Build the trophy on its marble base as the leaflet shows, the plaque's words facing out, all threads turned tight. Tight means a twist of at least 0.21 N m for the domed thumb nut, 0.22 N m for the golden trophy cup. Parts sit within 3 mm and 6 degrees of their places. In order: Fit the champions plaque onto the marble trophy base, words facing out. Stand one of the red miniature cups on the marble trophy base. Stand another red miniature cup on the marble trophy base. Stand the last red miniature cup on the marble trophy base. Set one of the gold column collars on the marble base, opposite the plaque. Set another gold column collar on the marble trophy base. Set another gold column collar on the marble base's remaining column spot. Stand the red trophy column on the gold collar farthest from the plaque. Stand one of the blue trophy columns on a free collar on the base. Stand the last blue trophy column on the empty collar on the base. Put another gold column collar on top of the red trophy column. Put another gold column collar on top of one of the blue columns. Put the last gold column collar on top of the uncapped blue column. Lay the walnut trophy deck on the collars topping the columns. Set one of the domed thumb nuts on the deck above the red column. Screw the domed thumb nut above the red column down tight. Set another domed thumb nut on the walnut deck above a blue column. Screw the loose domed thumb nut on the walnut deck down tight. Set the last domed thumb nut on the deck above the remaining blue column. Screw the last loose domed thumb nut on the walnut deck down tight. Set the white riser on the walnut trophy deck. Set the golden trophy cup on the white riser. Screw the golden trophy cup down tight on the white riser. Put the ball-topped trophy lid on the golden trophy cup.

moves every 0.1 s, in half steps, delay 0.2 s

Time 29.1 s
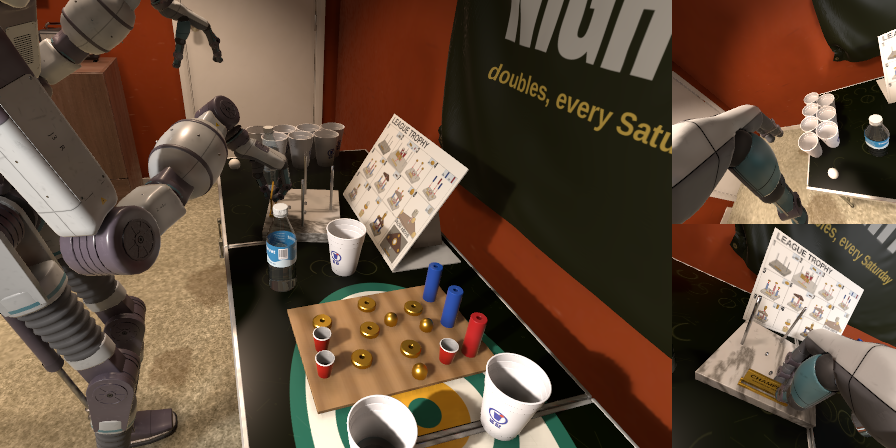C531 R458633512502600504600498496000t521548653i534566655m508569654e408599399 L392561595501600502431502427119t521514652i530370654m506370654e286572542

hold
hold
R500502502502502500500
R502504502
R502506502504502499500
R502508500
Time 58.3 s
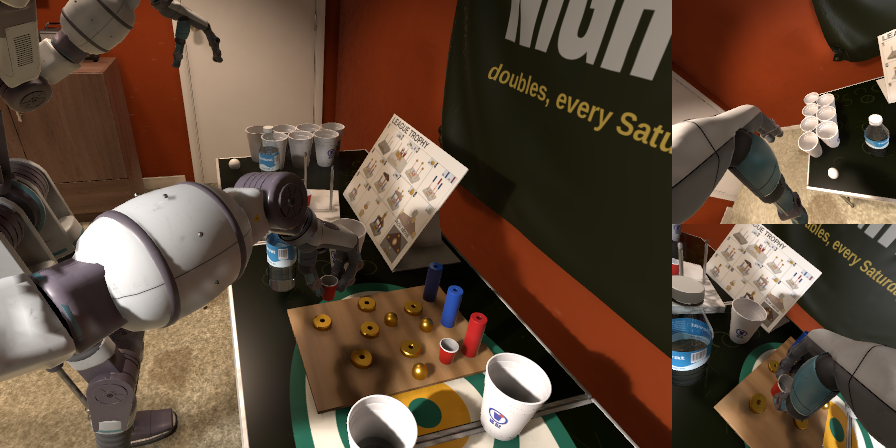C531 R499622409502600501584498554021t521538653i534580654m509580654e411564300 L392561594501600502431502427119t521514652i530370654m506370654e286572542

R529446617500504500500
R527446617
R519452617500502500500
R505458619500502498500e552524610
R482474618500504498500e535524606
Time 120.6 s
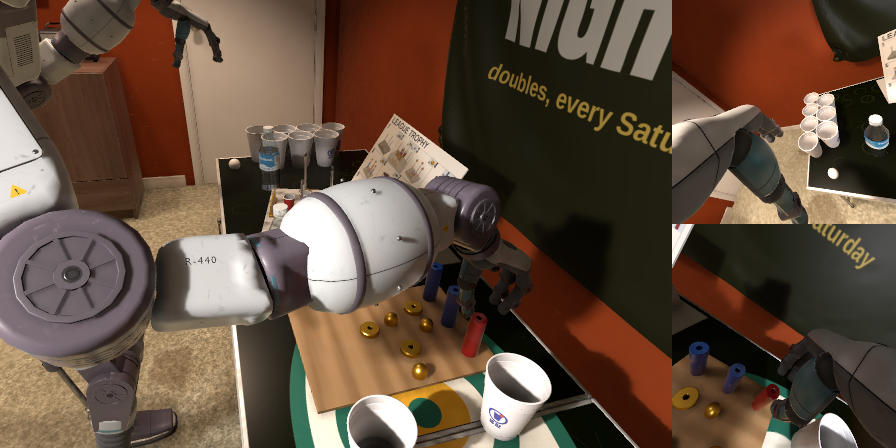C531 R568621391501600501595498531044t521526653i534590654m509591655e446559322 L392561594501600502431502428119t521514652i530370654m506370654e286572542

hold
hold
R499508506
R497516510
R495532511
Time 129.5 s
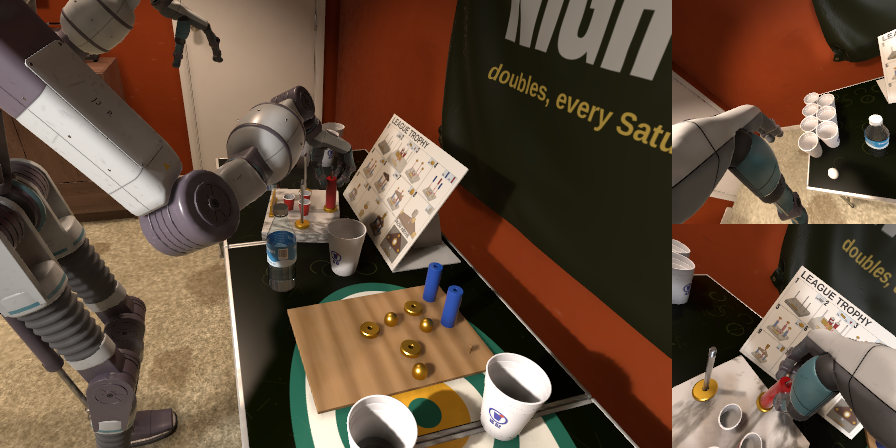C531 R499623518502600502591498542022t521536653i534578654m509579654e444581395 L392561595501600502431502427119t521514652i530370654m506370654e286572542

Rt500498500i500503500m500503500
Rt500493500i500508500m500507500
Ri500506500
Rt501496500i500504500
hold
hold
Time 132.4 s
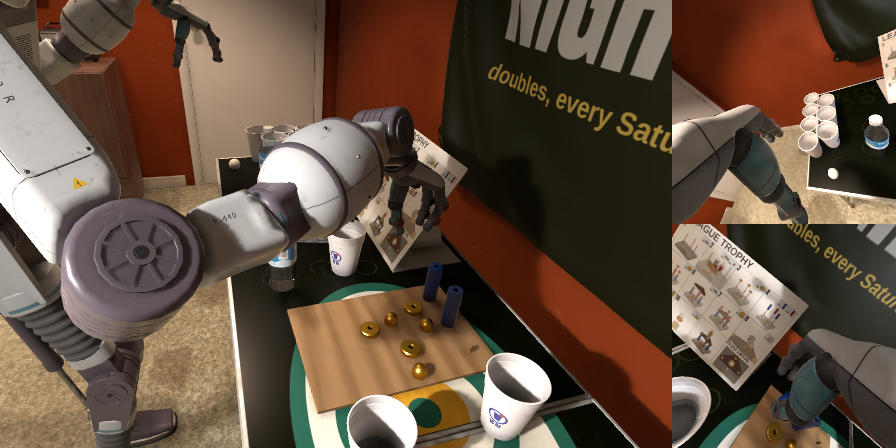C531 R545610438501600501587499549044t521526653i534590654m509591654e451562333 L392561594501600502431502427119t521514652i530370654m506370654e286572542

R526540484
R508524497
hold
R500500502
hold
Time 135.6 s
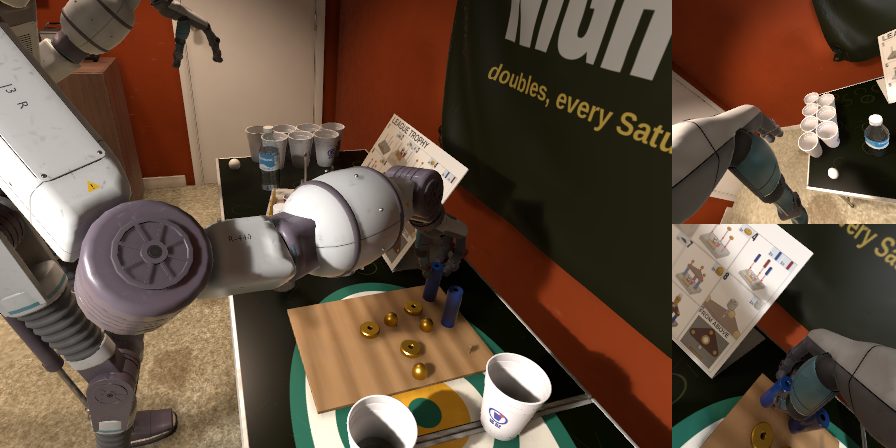C531 R556631431501600501587498550018t522540652i533579654m508578654e451565338 L392561595501600502431502427119t521514652i530370654m506370654e286572542

R500404500t500518494e519466477
R498388500
R493382507
R485392520500498502500
R470416547
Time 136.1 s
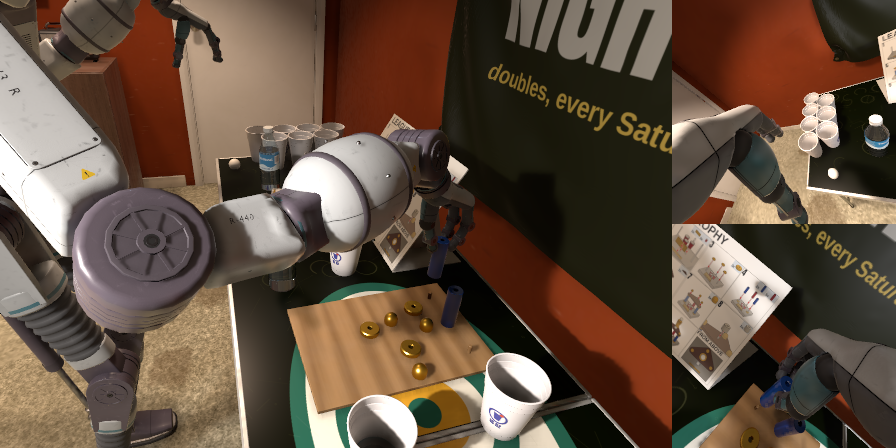C531 R556611431502600501587498549018t522540652i533579654m508578654e454559334 L392561595501600502431502427119t521514652i530370654m506370654e286572542

R454442571
R437466594500498500500
R428476605e513518551
R423484610500498500500e515520561
R425484610498498500500e514520569
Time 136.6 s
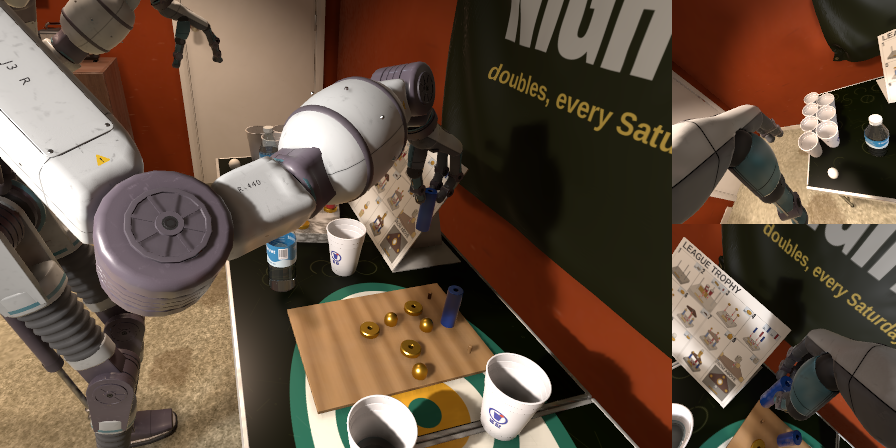C531 R546591445502600501586498550018t522540652i533579654m508578654e458557338 L392561594501600502431502427119t521514652i530370654m506370654e286572542

R427484609500496502500
R427484609
R424486608500498502500t499518494
R423486610
R425484610500498500500e507512590
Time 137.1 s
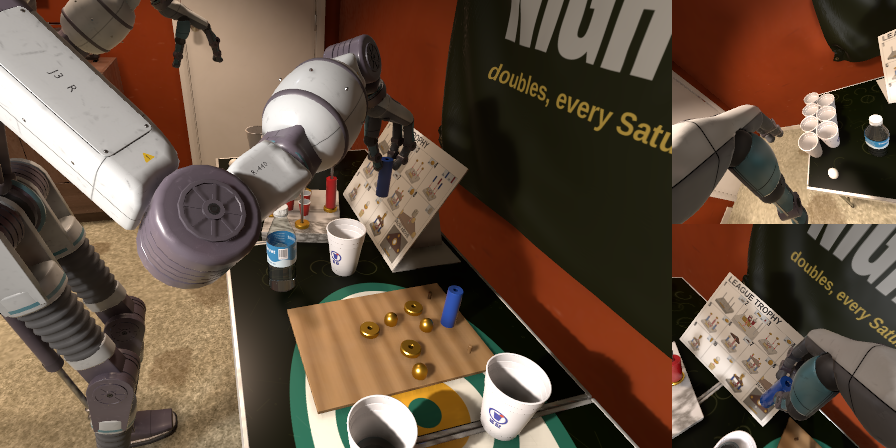C531 R527587473501600501585498552018t522540652i533579654m508578654e461563356 L392561595501600502431502427119t521514652i530370654m506370654e286572542

R425486610500496500500
R427484609
R425484610500498500500
R424484608e496502602
R424484608500498500500e494496602
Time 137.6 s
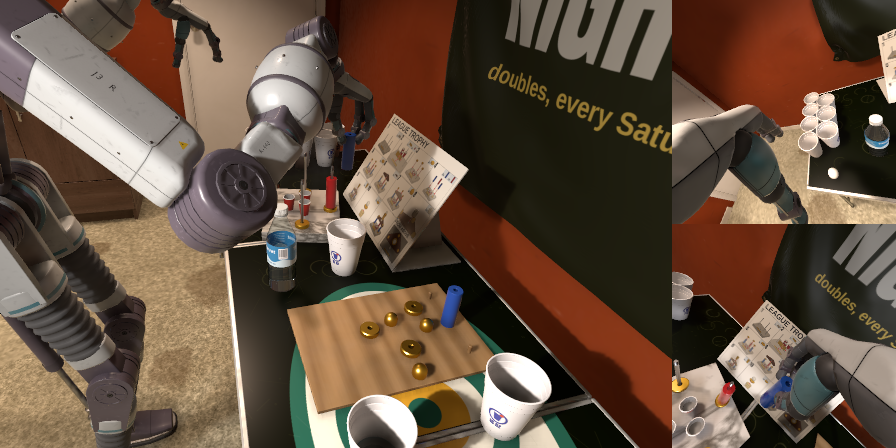C531 R507584502501600501584498554018t521540652i533578654m508578654e462567380 L392561594501600502431502427119t521514652i530370654m506370654e286572542

R424486608500496500500e488496603
R428486605e482494602
R436494592e480494588
R448502574
R468510545
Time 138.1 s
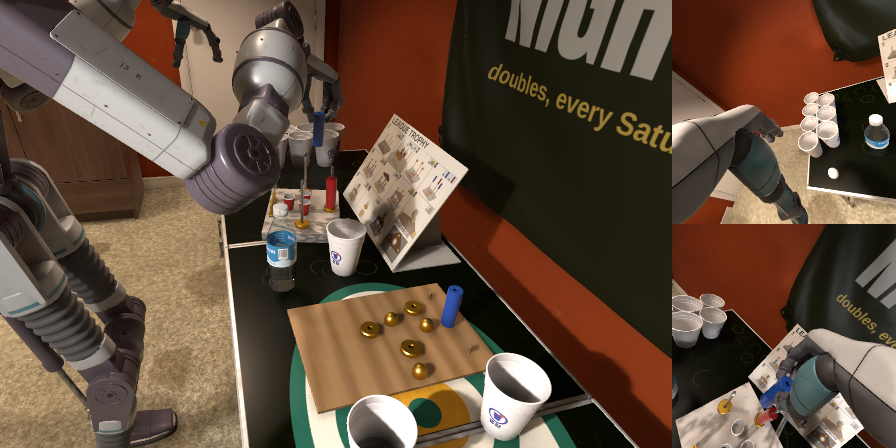C531 R487580530501600501583499555018t521540652i533578654m508578654e459566407 L392561595501600502431502427119t521514652i530370654m506370654e286572542

R485512520
R497508505502498500500
hold
hold
hold
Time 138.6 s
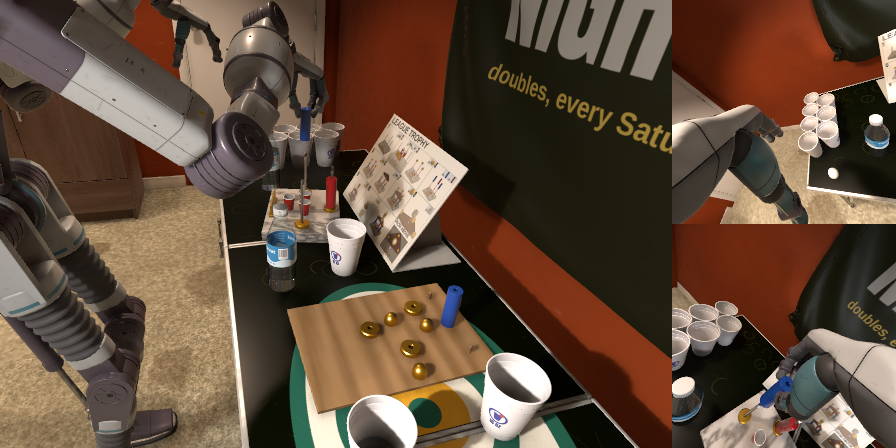C531 R479582541501600501583498556018t521540652i533578654m508578654e455566417 L392561595501600502431502427119t521514652i530370654m506370654e286572542

R496514501502500498500
R494526501501500494500
R496534499
R498530500501500496500
R498526500
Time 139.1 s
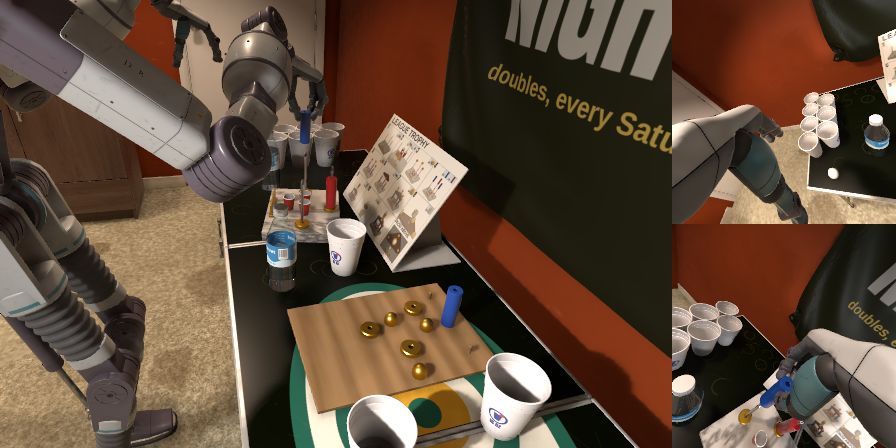C531 R478585541503600502583496556018t521540652i533578654m508578654e454568416 L392561595501600502431502427119t521514652i530370654m506370654e286572542

R498520500
R502510500
R502508500
R502506500t499517495m500491496
R502506500
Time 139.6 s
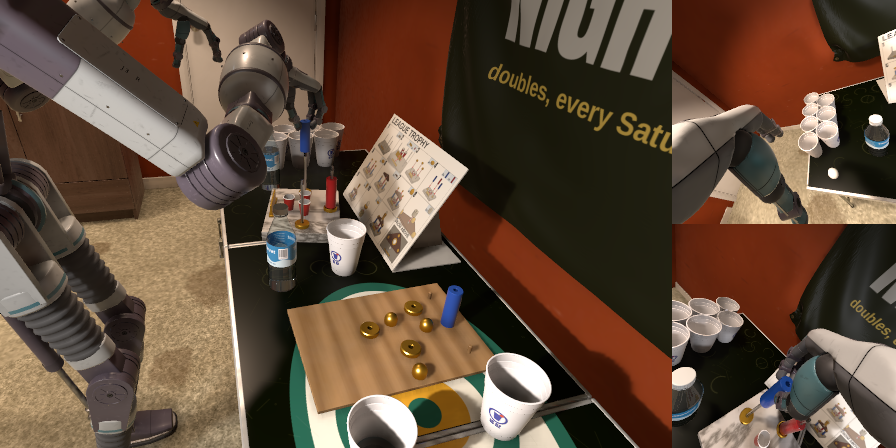C531 R478590541505600502583495556018t521540652i533578654m508578654e452570414 L392561595501600502431502427119t521514652i530370654m506370654e286572542

R502506500
R500506500
hold
hold
hold
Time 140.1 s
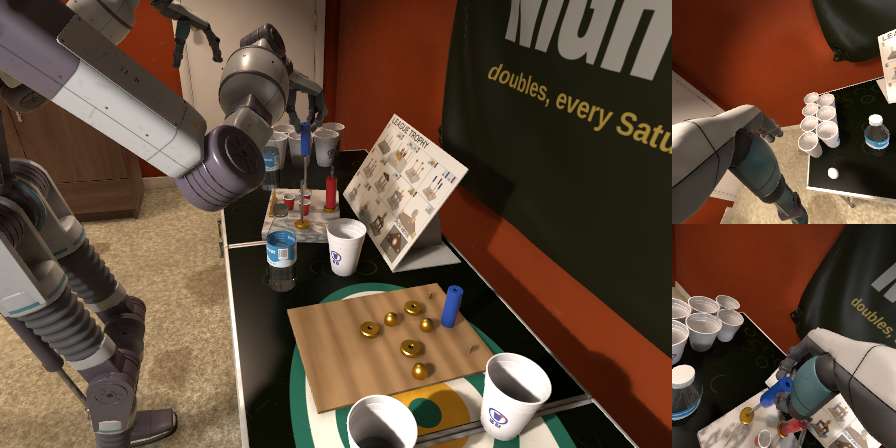C531 R479592541505600502583495556018t520539652i533578654m508578654e452571414 L392561595501600502431502427119t521514652i530370654m506370654e286572542

R500510500e504498497
R500522500
R500544500
R500564500
R500596498t504520494i499491497
R499610496e475528483
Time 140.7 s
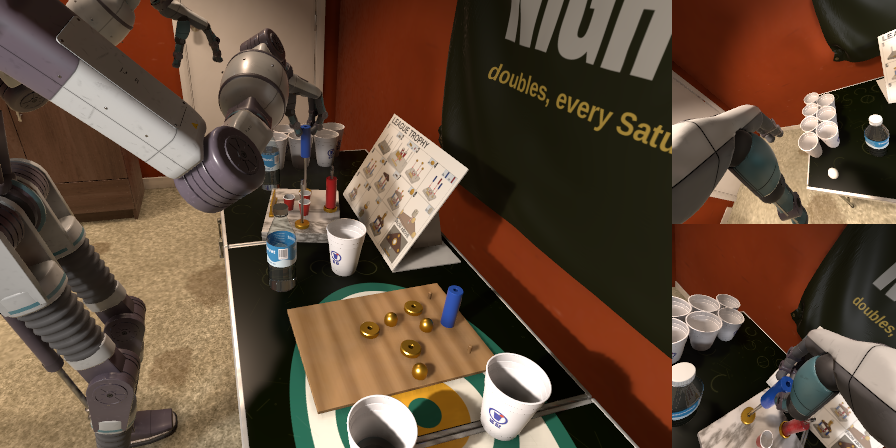C531 R479595542505600503583494556018t519539652i533577654m508578653e452571413 L392561594501600502431502428119t521514652i530370654m506370654e286572542

R502604498e480524485
R502576500e483516492
R498556498e485512496
R500532500t502514496i498493498m500494498
R500512502t500505498i499498499m500498499
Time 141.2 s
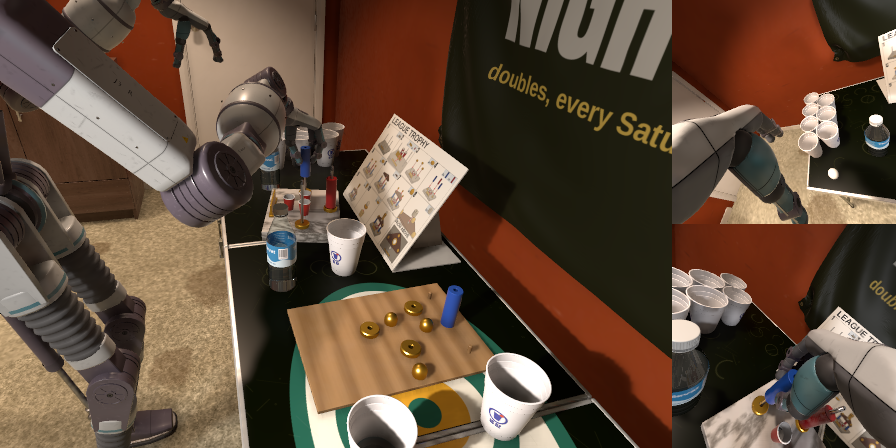C531 R479618541505600502583495556017t520540652i534578654m508578653e446577410 L392561595501600502431502427119t521514652i530370654m506370654e286572542

Rt500499500i500501500m500501500
R500502500
Rt500499500m500501500
Ri500501500m500501500
Rt500498500i500503500m500503500
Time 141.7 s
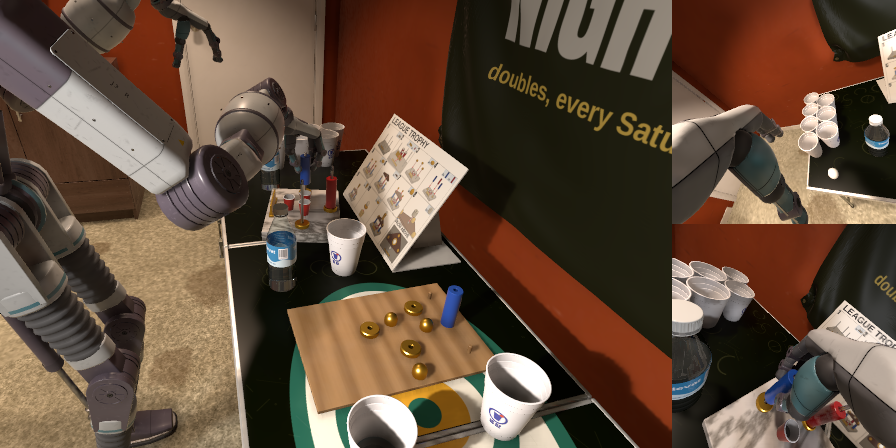C531 R479623541505600502583495556021t520538652i534579654m508579654e445578410 L392561595501600502431502427119t521514652i530370654m506370654e286572542

Rt501493500i500507500m500507500
Rt501491500i500507500m501508500
Rt501494501i499504501m501504501
Rt501498501
hold
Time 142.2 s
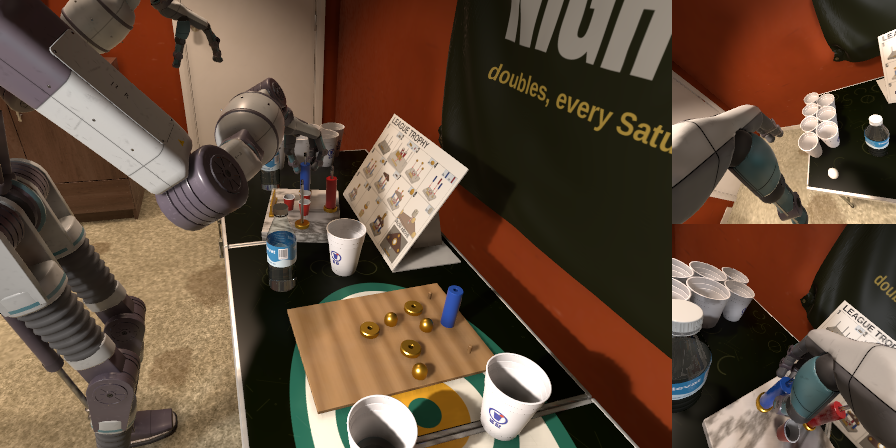C531 R479623541505600502583495556033t520532652i534585654m508586654e445578410 L392561595501600502431502427119t521514652i530370654m506370654e286572542

hold
hold
R500490500
R500476500
R503452495
R508436487t500499500i500501500m500501500
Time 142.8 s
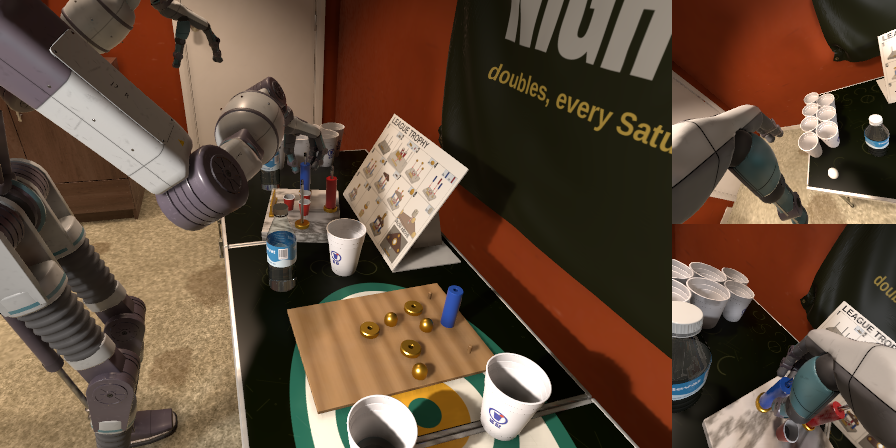C531 R479621541505600502583494556036t521529653i533586655m509587655e445578410 L392561595501600502431502427119t521514652i530370654m506370654e286572542

R521432465t500496500i500504500m500504500e531482473
R538442440e537482450
R556458413e538486424
R566472396498498502500e533488406
R573478389e530484397
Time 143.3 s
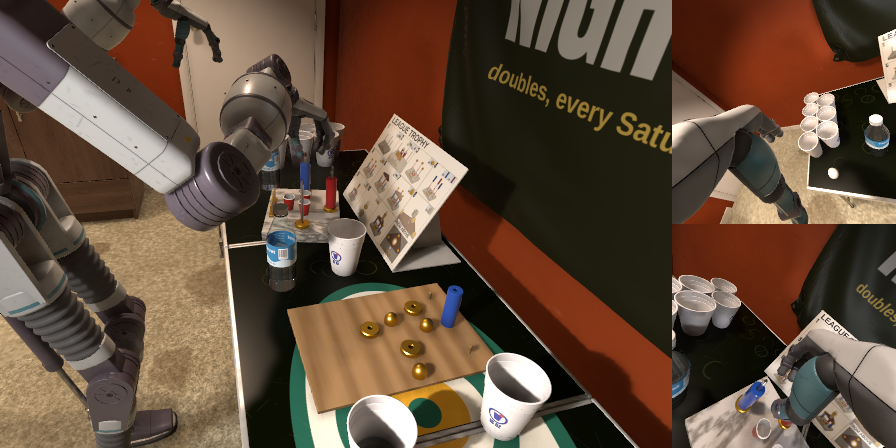C531 R484606533505600503583494556043t521526653i533590655m509590655e451574404 L392561595501600502431502428119t521514652i530370654m506370654e286572542

R575476388500498502500e528478397
R573476389500498502500e522476396
R571478389498498502500e518474398
R571478389e516468401
R573480389498498502500
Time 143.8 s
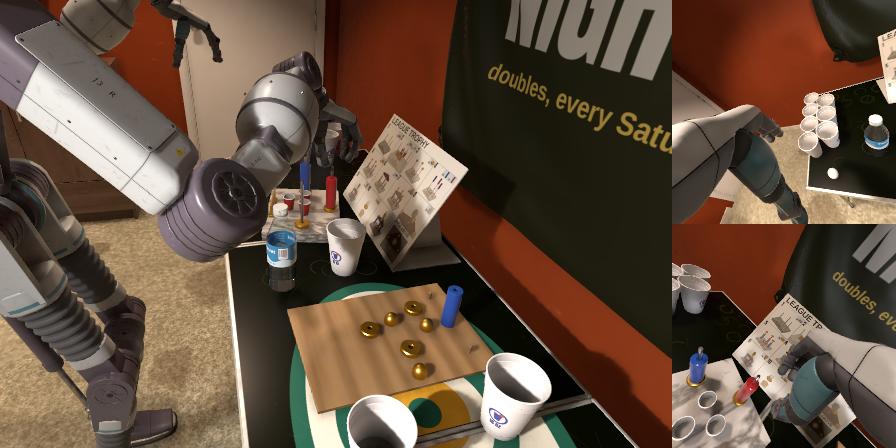C531 R503600503504600503581495558044t521526653i533590655m509590655e458570378 L392561595501600502431502428119t521514652i530370654m506370654e286572542

R571484389
R571492389500498500500
R569508391500498500500
R569520391500498502500e494468416
R570530393498498502500
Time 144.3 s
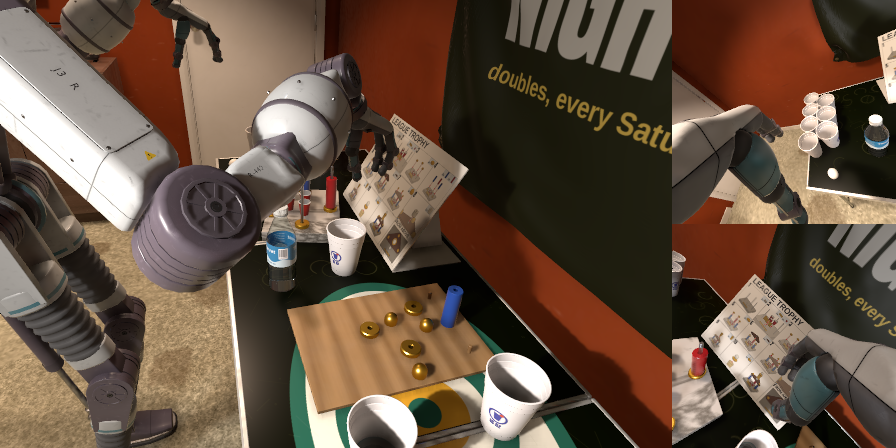C531 R522596474504600502580496559044t521526653i533590655m509590655e461562353 L392561595501600502431502428119t521514652i530370654m506370654e286572542

R572532393
R568536393500498500500
R568534393500498500500
R568536393500498500500
R570534393
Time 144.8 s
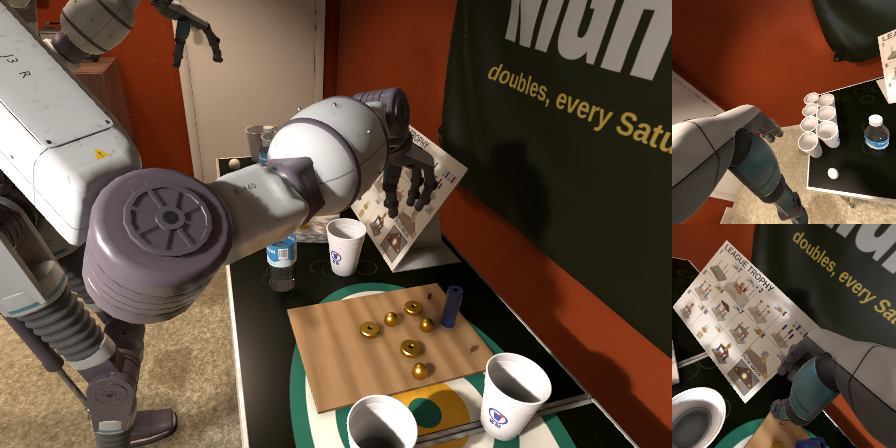C531 R540604446502600501579497561044t521526653i533590655m509590655e458555334 L392561595501600502431502428119t521514652i530370654m506370654e286572542

R569536391500498500500e495472462
R566536398e500474470
R558542409500498500500
R545550429
R530542455
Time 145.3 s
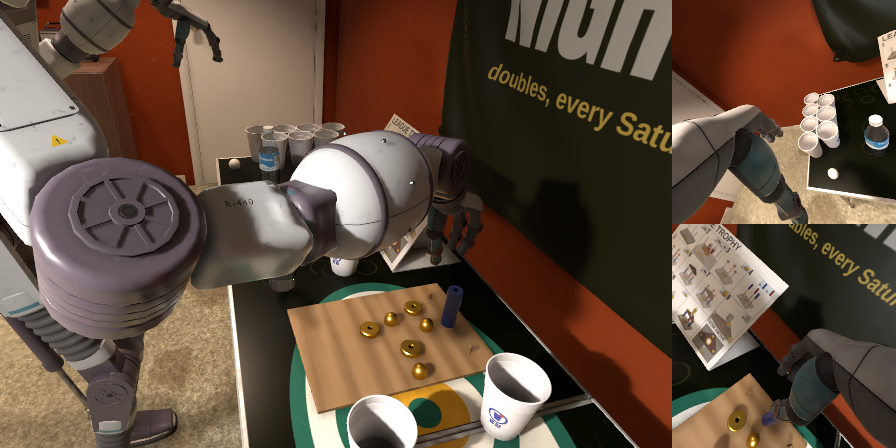C531 R558613419502600502578498562044t521526653i533590655m509590655e456548323 L392561594501600502431502428119t521514652i530370654m506370654e286572542

R515532480
R503520493
hold
hold
R495508505
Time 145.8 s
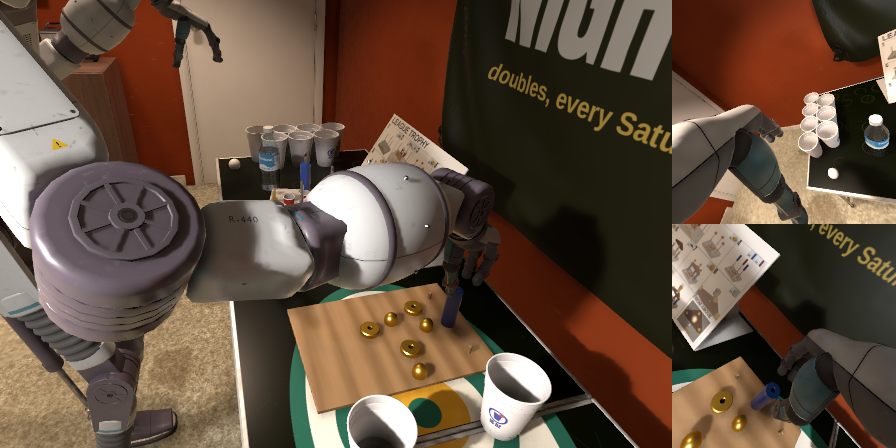C531 R564622411502600502578498563044t521526653i533590655m509590655e456549323 L392561595501600502431502427119t521514652i530370654m506370654e286572542

R491520507
R491534507
R495540505
R497536505
R498524502
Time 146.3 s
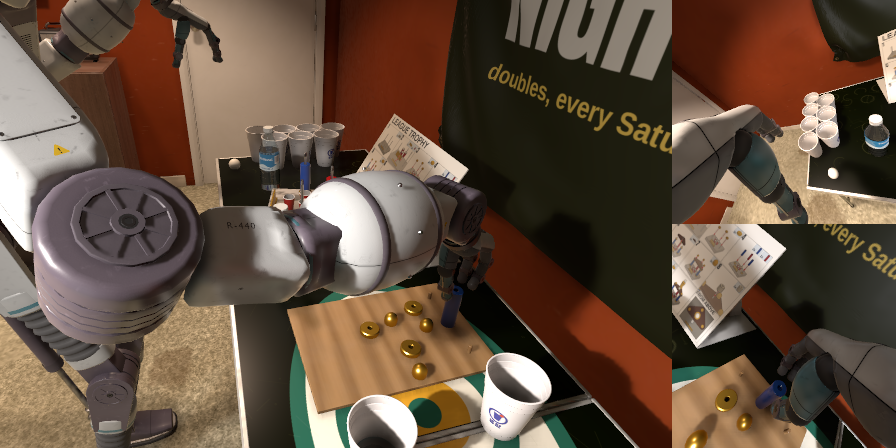C531 R562627412502600501578498563044t521526653i533590655m509590655e455551323 L392561595501600502431502427119t521514652i530370654m506370654e286572542

R500510500
hold
hold
Rt500504500i500497500m500498500
Rt500507500i500493500m500495500
Rt500510500i500490500m500491500
